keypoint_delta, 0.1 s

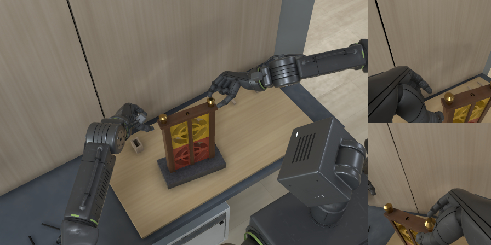R 37 967 792, -65 63 -42, -53 1 85, 19, tips 13 17 104, 12 62 105, 5 37 62, -8 34 55, -18 33 50. L -144 948 710, 56 78 27, 41 2 -91, 23, tips 12 -15 104, 13 -64 106, 5 -36 62, -8 -34 55, -18 -33 49. Base. Camera 1304, -4 80 59, 100 5 0

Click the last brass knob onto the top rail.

R492499512498501504503501497t500500500i501500500m500500500r500500499l500499499 L501500499t500500500i500499500m500500500r500500500l500500500 B500500500
